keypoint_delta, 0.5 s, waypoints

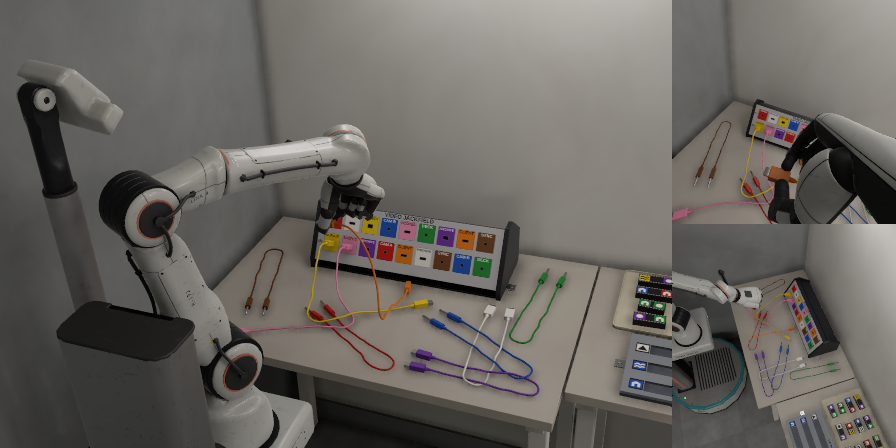R -73 878 1531, -34 94 11, 45 6 89, 5, tips 25 47 155, 25 83 157, 9 64 89, -15 61 79, -31 60 72. Base. Camera 1178, -3 50 87, 100 7 0

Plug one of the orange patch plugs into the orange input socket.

R491500489497497484487498477t502517493i503483491m500500500r500501500l501500500 B500500500
